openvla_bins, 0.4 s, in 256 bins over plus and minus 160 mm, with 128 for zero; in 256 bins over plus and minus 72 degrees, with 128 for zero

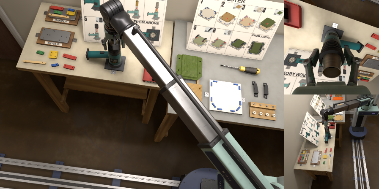R -130 -227 1074, -7 40 91, -98 16 -14, 70. Base. Camera 1860, 7 -39 -92

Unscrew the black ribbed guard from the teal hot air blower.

128 128 128 121 164 212 187 128 128 128
